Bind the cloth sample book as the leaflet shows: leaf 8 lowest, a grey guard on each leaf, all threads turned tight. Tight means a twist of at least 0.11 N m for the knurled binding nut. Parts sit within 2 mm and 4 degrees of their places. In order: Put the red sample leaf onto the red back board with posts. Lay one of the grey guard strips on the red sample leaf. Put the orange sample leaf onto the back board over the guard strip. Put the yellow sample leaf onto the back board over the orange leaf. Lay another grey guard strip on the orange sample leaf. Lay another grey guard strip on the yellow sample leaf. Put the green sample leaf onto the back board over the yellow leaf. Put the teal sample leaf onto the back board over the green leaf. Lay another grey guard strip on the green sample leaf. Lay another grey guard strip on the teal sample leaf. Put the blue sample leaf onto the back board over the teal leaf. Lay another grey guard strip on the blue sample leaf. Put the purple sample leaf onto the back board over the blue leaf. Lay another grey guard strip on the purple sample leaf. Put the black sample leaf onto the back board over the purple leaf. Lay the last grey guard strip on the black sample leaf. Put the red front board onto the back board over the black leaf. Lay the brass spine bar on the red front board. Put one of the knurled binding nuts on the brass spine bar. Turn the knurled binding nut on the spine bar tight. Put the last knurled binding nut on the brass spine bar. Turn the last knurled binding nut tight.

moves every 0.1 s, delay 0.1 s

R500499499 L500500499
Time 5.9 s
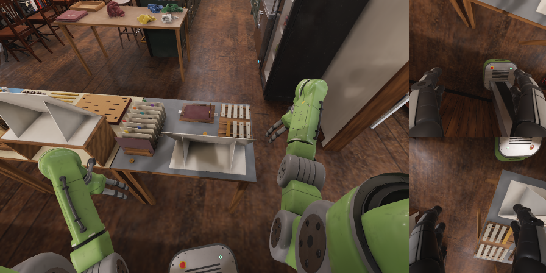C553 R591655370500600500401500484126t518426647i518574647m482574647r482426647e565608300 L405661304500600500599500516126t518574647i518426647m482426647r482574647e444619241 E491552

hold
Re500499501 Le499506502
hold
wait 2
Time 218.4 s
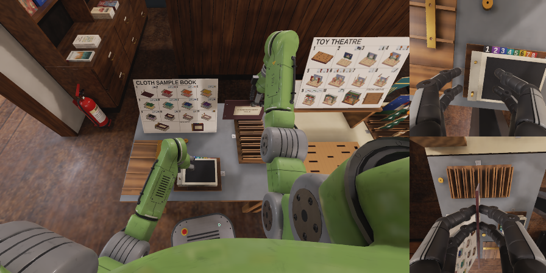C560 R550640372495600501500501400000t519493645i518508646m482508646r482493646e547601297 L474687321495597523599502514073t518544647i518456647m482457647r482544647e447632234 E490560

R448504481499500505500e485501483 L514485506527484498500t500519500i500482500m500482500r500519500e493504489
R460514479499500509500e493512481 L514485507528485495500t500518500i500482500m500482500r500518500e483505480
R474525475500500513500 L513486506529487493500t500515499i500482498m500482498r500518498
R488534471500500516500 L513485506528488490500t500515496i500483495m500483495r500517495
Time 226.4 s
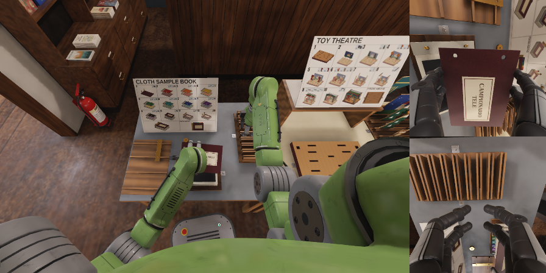C560 R548667356500600500500500400022t519481646i518519646m482519646r482481646e546616280 L486682325496594534507466594125t518572646i518431648m482431647r482571647e449635238 E490560

L492521488476496496500
L493519489479496497500
L495514491483497497500t500478504i500537504m500536504r500457504
L497508494489498498500t500476504i500539504m500538504r500456504
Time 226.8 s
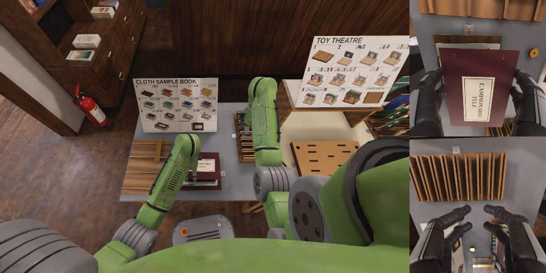C560 R548667356500600500500500400022t519481646i518519646m482519646r482481646e546616279 L484690320500600505501495600125t518572647i518431648m482431647r482571647e453633247 E490560

L498504496
hold
hold
L500499499500500500500t500477504i500538504m500537504r500457504
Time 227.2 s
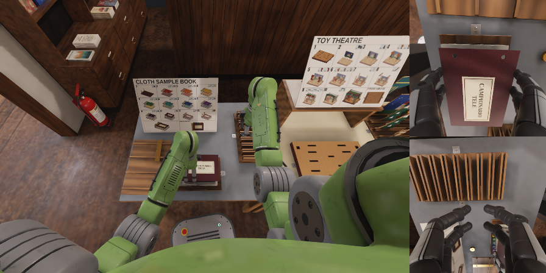C560 R548667356500600500500500400022t519481646i518519646m482519646r482481646e546616279 L484691319500600501501499600124t518571647i518431648m482431647r482571647e453633248 E490560

hold
L499499500i500537504m500536504
hold
L499499498t500478504i500536504m500535504r500458504
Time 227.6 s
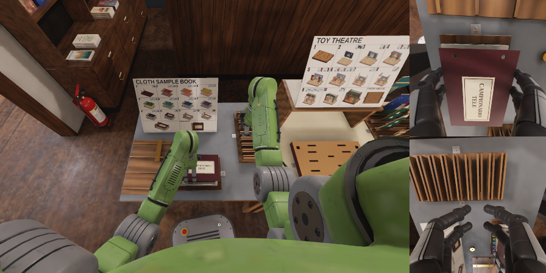C560 R548667356500600500500500400022t519481646i518519646m482519646r482481646e546616279 L483691319500600500501500600124t518571647i518431648m482431647r482571647e453633248 E490560

L498500496
L497501495500499500500
L496503495
L497505496i500535504m500534504
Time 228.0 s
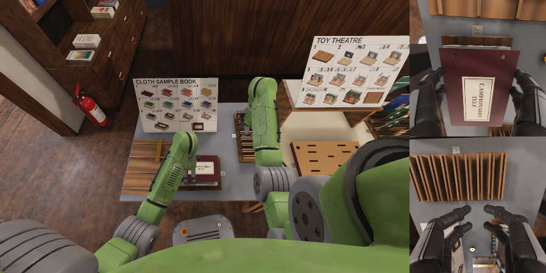C560 R548667356500600500500500400022t519481646i518519646m482519646r482481646e546616279 L483692318500600500500500600124t518571646i518431648m482431647r482571647e453633247 E490560

L498507497500500499500
L499508499
L499507499
L500504499m500533504r500459504
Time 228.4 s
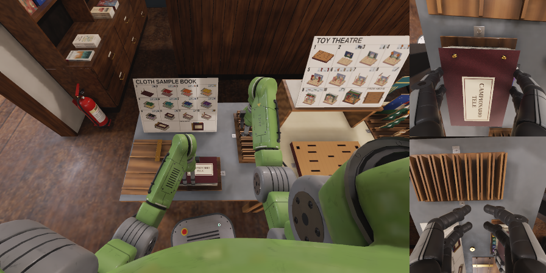C560 R548667356500600500500500400022t519481646i518519646m482519646r482481646e546616279 L482695318501600500500500600124t518571647i518431648m482431647r482571647e452634246 E490560

hold
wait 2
Lt500489503i500517504m500516504r500480505
L500498499t500501500i500500501m500500501r500500501
Li500499500m500499500r500501500
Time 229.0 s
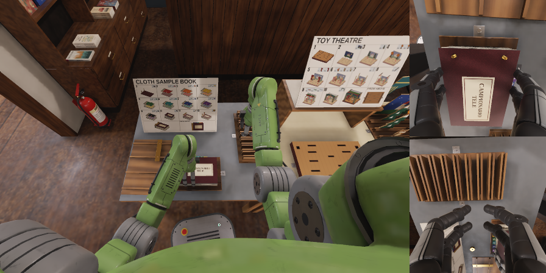C560 R548667356500600500500500400022t519481646i518519646m482519646r482481646e546616279 L482696318501600500500500600126t518572646i518430647m482429647r482572647e452634246 E490560

Lt500502500i500499500m500499500r500501500
L499498499t500501500i500499500m500499500r500501500
L499496499t500502500i500498500m500498500r500502500
L500488499t500507496i500492496m500492496r500507496
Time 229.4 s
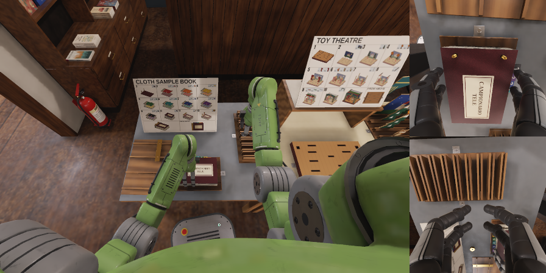C560 R548667356500600500500500400022t519481646i518519646m482519646r482481646e546616279 L482695318501600500500500600126t518575646i518427647m482427647r482574646e452634246 E490560

L500481499
L500484499t500504498r500505497
hold
hold
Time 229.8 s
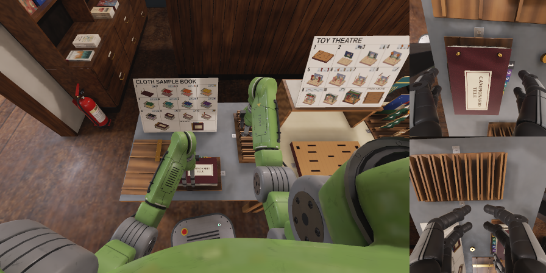C560 R548667356500600500500500400022t519481646i518519646m482519646r482481646e546616280 L482689318501600500500500600126t518581643i518420643m482420643r482580643e452633246 E490560

hold
Li500499500
hold
L499499499
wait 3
L499498500500506500500t500493503i500508503m500505503r500495503
L496496501500513500500t500487504i500514504m500510504r500489504
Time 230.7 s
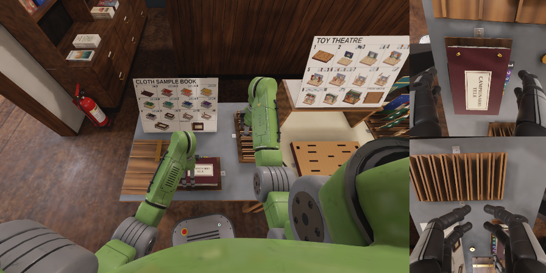C560 R548667356500600500500500400022t519481646i518519646m482519646r482481646e546616279 L482689318501600500500500600126t518580643i518419643m482420643r482581643e452633246 E490560

L489496506500522500500t500488503i500513503m500511503r500488503
L481497512500528500500i500510501m500510502r500490502
L475498518500531500500i500510500m500511500r500490500
L471499520501531501500i500511500m500512500r500488500
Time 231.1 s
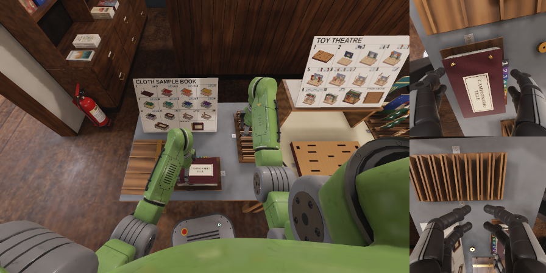C560 R548667356500600500500500400022t519481646i518519646m482519646r482481646e546616280 L477688322501600500533500595117t518567647i518435647m482433647r482567647e452631249 E490560

L470499520501531501500t500496500i500511500m500511500r500488500
L469499520501532501500t500491500i500512500m500511500r500488500
L469499521500532500500t500490500i500512500m500511500r500488500
L469501520500531500500t500490499i500512500m500511500r500488500
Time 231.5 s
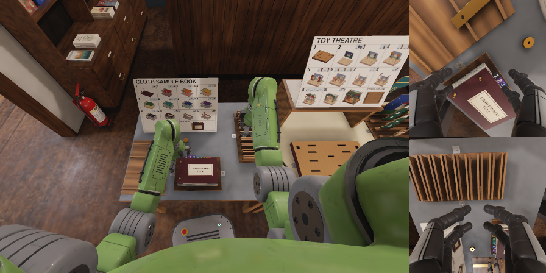C560 R548667356500600500500500400022t519481646i518519646m482519646r482481646e546616279 L465688330501600500570500571096t518560647i518449647m482447647r482552647e451629255 E490560

L468506522501531501500t500491499i500512500m500511500r500488500
L465513524501531501500t500491500i500512500m500512500r500488500
L463520525501531501500t500491500i500512500m500512500r500488500
L463523525501530500500t500490500i500512500m500512500r500488500
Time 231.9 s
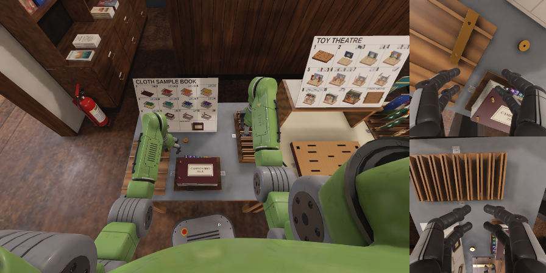C560 R548667356500600500500500400022t519481646i518519646m482519646r482481646e546616279 L451692340500600499594500534070t518549647i518463647m482461647r482538647e448627265 E490560

L469521521501524500500t500490500i500512500m500512500r500488500
L477515515501518500500t500489500i500505500m500511500r500490500
L488508507501510501500t500488500i500505500m500506500r500495500
Lt500488500m500504500r500497500
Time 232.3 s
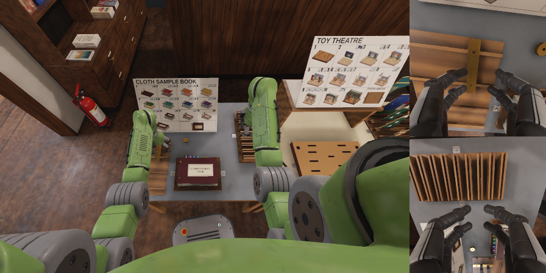C560 R548667355500600500500500400022t519481646i518519646m482519646r482481646e547616279 L440700348501600499600500503045t518535647i518475647m482474647r482525647e445625272 E490560

L500499499t500495500
Lt500494499i500512497m500512497r500488497
R500499499 Lt500498500i500501500m500501500r500499500
Lt500495499i500505499m500505499r500495499
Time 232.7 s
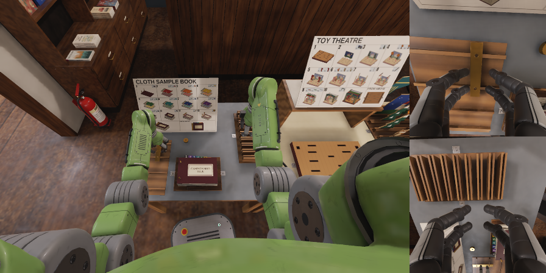C560 R548667356500600500500500400022t519481646i518519646m482519646r482481646e546616279 L439700348500600500600500502028t518526646i518482646m482481646r482518645e445626272 E490560

L501500500t500498500i500495501m500495501r500505501
hold
hold
L500499499
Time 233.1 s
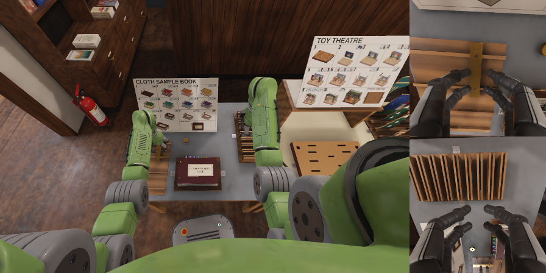C560 R548667355500600500500500400022t519481646i518519646m482519646r482481646e547616279 L439700348500600500600500502029t518523646i518479646m482478646r482521646e446626272 E490560

hold
hold
L498502500
L497505501500501500500
L497509502
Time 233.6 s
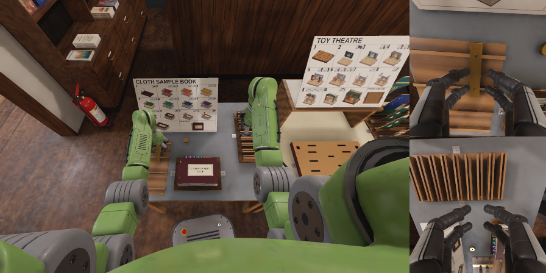C560 R548667355500600500500500400022t519481646i518519646m482519646r482481646e546616279 L439701349500600500600500502030t518523646i518478646m482478646r482522646e445626273 E490560

L498510502501502500500
L498510500501501500500
L499508499
L500506499
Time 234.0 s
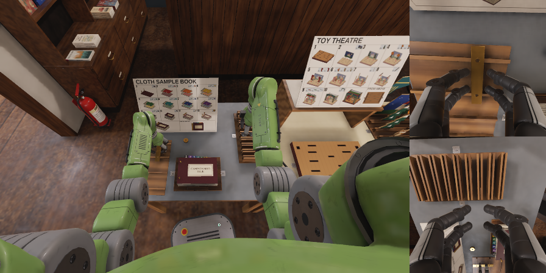C560 R548667355500600500500500400022t519481646i518519646m482519646r482481646e546616279 L438705350500600500600500500030t518523646i518478646m482478647r482522646e445626274 E490560

L500504499
hold
hold
Lt500498500i500502500m500502500r500498500
L500499499t500493500i500505500m500505500r500496500
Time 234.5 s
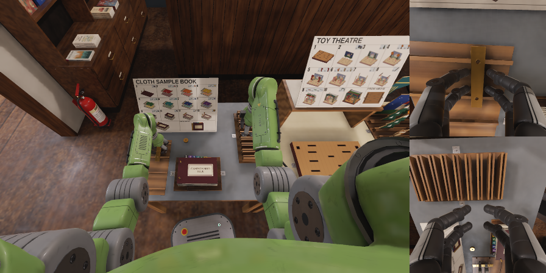C560 R548667356500600500500500400022t519481646i518519646m482519646r482481646e546616279 L438706350500600500600500500030t518523646i518478646m482478646r482522646e445626275 E490560

Lt500491500
Lt500496500i500505500m500505500r500496500
Lt500502500i500499500m500499500r500496500
L500499499t500499500i500501500m500501500r500500501
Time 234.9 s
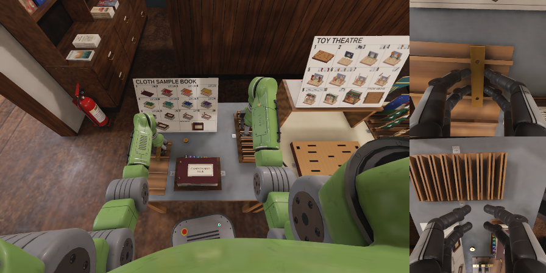C560 R548667355500600500500500400022t519481646i518519646m482519646r482481646e546616279 L438706350500600500600500500022t518518647i518481647m482481647r482519646e445626274 E490560

L500494498t500493498i500509497m500508497r500493498
L502487497t500487496i500517494m500517494r500486494
L508477492t500485494i500522491m500521491r500480491
L515469485m500520492
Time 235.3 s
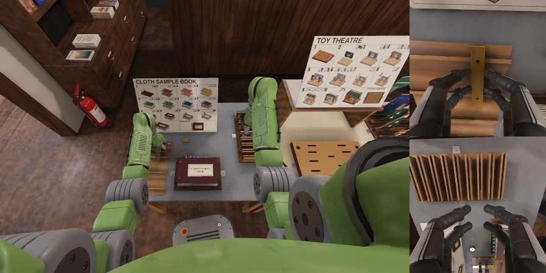C560 R548667355500600500500500400022t519481646i518519646m482519646r482481646e547616279 L439703349500600500600500500019t518517647i518482647m482482646r482517646e446626272 E490560

L520465479
L523466476
L528476472
L532488469
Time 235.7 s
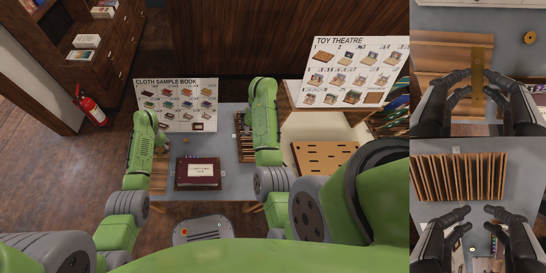C560 R548666355500600500500500400022t519481646i518519646m482519646r482481646e546616279 L447690341499600501600501500019t518516646i518482646m482482646r482517646e448626261 E490560

L534498466
L535502466
L533504467499501499500
L529504471
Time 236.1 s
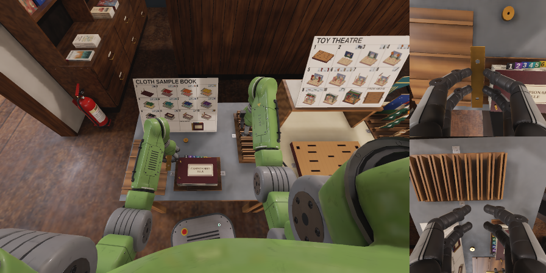C560 R548667356500600500500500400022t519481646i518519646m482519646r482481646e546616279 L461689328499600501600501500019t518516646i518482646m482482646r482517646e450628249 E490560

L521504478
L514504486
L506502493
L502501497
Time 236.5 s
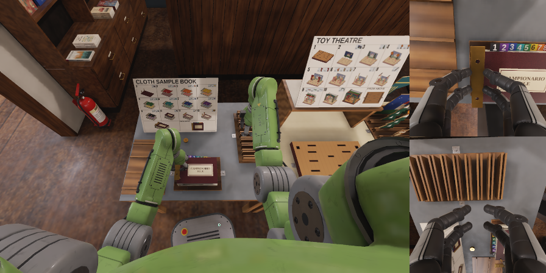C560 R548666356500600500500500400022t519481646i518519646m482519646r482481646e546616280 L469690320500600500600500499019t518516646i518482646m482482646r482517646e450629245 E490560

hold
hold
L501499498
L502500497
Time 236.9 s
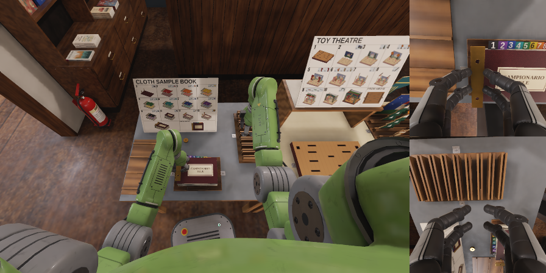C560 R548667356500600500500500400022t519481646i518519646m482519646r482481646e546616279 L469691320500600500600500499019t518516646i518482646m482482646r482517646e450629244 E490560

L503502496501501500500
L503504496
L502505497
L501506498
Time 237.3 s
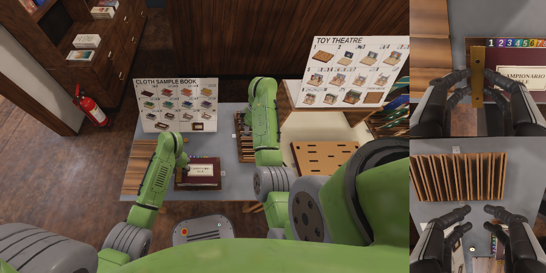C560 R548667356500600500500500400022t519481646i518519646m482519646r482481646e546616279 L470692319500600501600500498019t518516646i518482646m482482646r482517646e450629243 E490560

L500505498
L500504499
L500502499t500486494m500519493r500482493
hold
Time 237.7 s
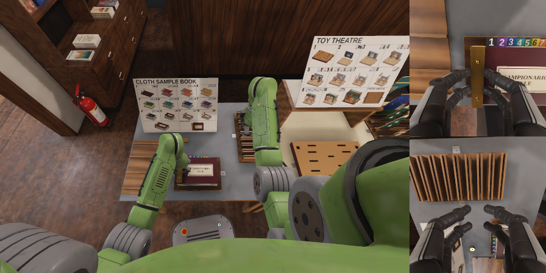C560 R548667356500600500500500400022t519481646i518519646m482519646r482481646e546616280 L470694319500600501600500498019t518516646i518482646m482482646r482517646e450630243 E490560

hold
hold
Lt500493497i500511496m500510496r500491497
Lt500501500i500501500m500501500r500499500
Li500499500m500499500r500501500
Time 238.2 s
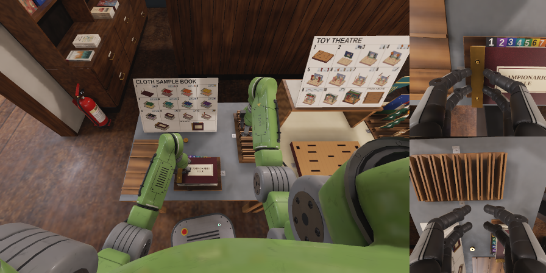C560 R548667356500600500500500400022t519481646i518519646m482519646r482481646e546616280 L470694319500600501600500498020t518517646i518481647m482481646r482517646e450630243 E490560

L500500498t500501500i500499500m500499500r500502500
Lt500502500i500499499m500499499r500503500
Lt500503500i500498499m500498499r500503500
Lt500508501i500495500m500495500r500507501
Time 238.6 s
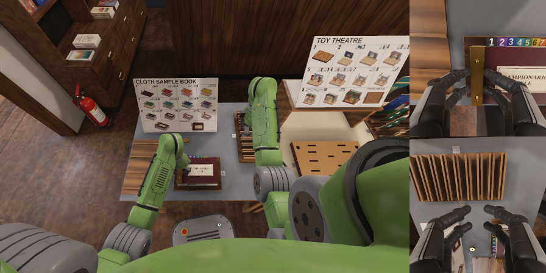C560 R548667356500600500500500400022t519481646i518519646m482519646r482481646e546616280 L470694318500600501600500498024t518518646i518479646m482479646r482519646e450630243 E490560

Lt500509500i500496500m500496500r500508501
Lt500508500r500509501
Lt500505500m500499500r500508501
Lt500500501
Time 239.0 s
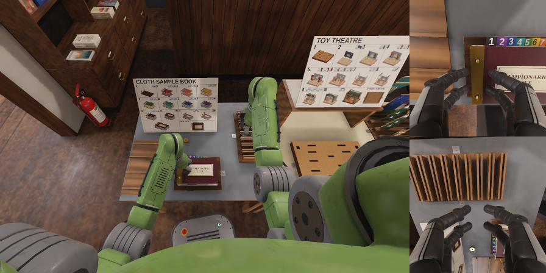C560 R548667356500600500500500400022t519481646i518519646m482519646r482481646e546616280 L470694318500600501600500498037t518528646i518475646m482475646r482525646e450630243 E490560

Lt500498500
Lt500497500r500505501
Li500502500m500502500r500500501
Lt500494498i500510497m500509497r500491498
L500499499t500489497i500517495m500516495r500483496
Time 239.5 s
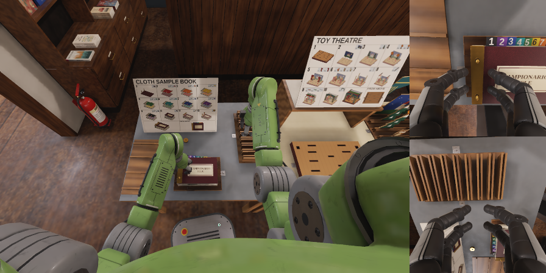C560 R548667356500600500500500400022t519481646i518519646m482519646r482481646e546616280 L470694318500600501600500498033t518525646i518476646m482476646r482527646e450630243 E490560

Lt500501501i500497501m500497501r500499501
Lt500505502r500505502
Li500489503
Li500495501
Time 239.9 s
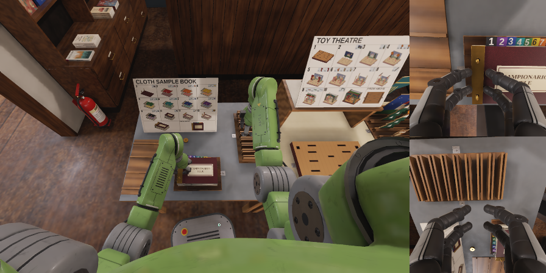C560 R548667356500600500500500400022t519481646i518519646m482519646r482481646e546616279 L470694318500600501600500498031t518524647i518477646m482478646r482522646e450630243 E490560

Li500499500r500502500
L500496499r500502500
L500490499r500501500
L494483501
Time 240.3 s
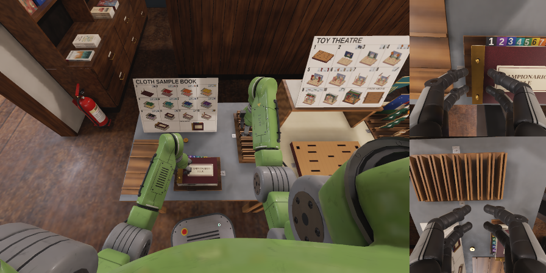C560 R548667356500600500500500400022t519481646i518519646m482519646r482481646e546616279 L471693318500600501600500498034t518525647i518475647m482475647r482525646e450629243 E490560

L485478503500498501500
L472478505500495501500
L458482508500492500500
R496501499500498499500 L449487510500491500500
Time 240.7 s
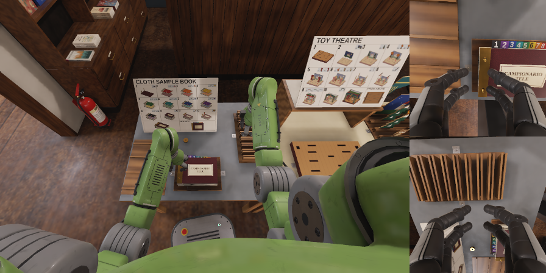C560 R548667356500600500500500400022t519481646i518519646m482519646r482481646e546616280 L463684320500600501600500503034t518525647i518475647m482475647r482525646e449627244 E490560

R490503500500496499500 L445488511500491500500
R479507502500492500500 L445488512500491501500
R465512503500487500500 L446488512500490501500
R455516504500482500500 L446488512500490501500
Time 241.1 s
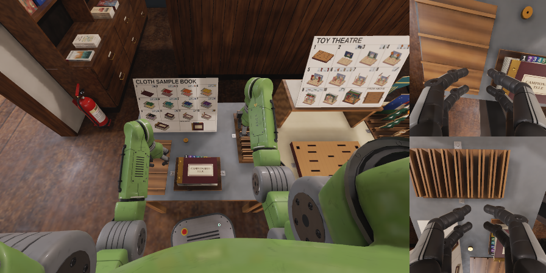C560 R542669357500600500508500400022t519481646i518519646m482519646r482481646e544617281 L441680325500600501599499516034t518525647i518475647m482475647r482525646e447624249 E490560

R450518505501480500500 L445488511500491501500
R449519505501480501500 L451488510500492501500
R449518504500480501500 L462490507500493501500
R450518504500480501500 L476494504
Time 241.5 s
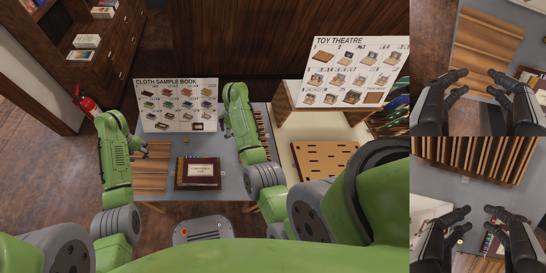C560 R522676359501600500535499406022t519481646i518519646m482519646r482481646e538619284 L420675330500600501596499528034t518525647i518475647m482475647r482525646e442622256 E490560

R450518504501480501500 L490497501500498501500
R451518504501480501500
R451518505501480501500
R451518505501481501500e476492518
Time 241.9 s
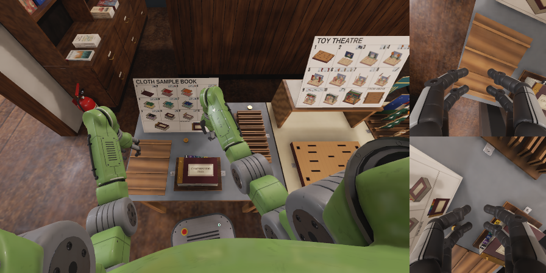C560 R502684361501600499560499420022t519481646i518519646m482519646r482481646e530619291 L416674330500600501595500531034t518525647i518475647m482475647r482525646e441621257 E490560

R452519505501483501500e474491519 Le500498501
R455522505501487501500
R461525504501493501500
R469524503501497501500
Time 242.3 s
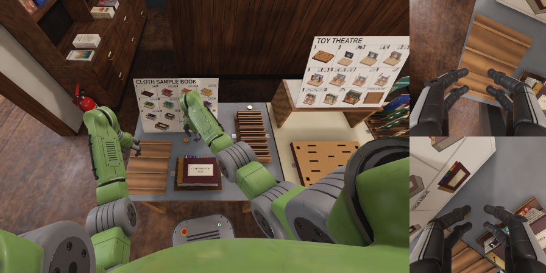C560 R483693363501600499576499435022t519481646i518519646m482519646r482481646e519616299 L416674330499600501595500531034t518525647i518475647m482475647r482525646e442621257 E490560

R477520502 L501499499
R486512501 L501499499
hold
R500501499
